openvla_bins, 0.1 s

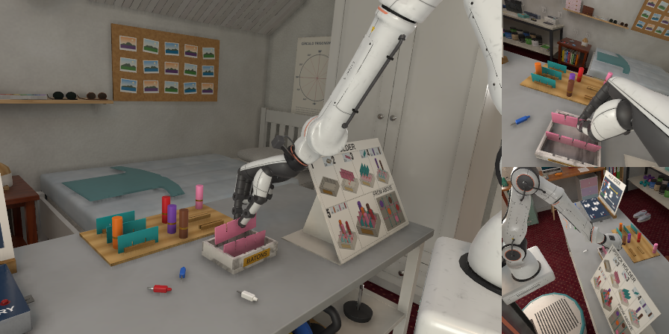R -25 128 890, -36 93 4, -61 -26 74, 0, tips 21 57 176, 23 75 178, 9 64 89, -14 61 79, -31 60 72. Base. Camera 432, 7 -97 -24

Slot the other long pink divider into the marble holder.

128 129 128 128 128 128 0 128 128 128 128 128 128 128 128 128 128 128 128 128 128 128 128 128 128
